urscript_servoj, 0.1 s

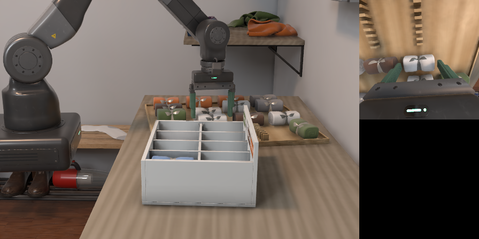R joints -14 45 90 0 45 100, 550 57 51, 0 0 -100, -100 -8 0, 96. Torso joints 425. Base. Camera 363 -1267 419, 7 96 -28, 100 -7 0
servoj([-0.2475, 0.7843, 1.5721, 0.0010, 0.7845, 1.7417])
rq_move(32)
set_torso([0.425])
set_base([0.000, 0.000, 0.0000])

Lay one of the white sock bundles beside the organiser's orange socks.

servoj([-0.2471, 0.7933, 1.5753, 0.0009, 0.7711, 1.7412])
set_base([0.000, 0.000, -0.0001])
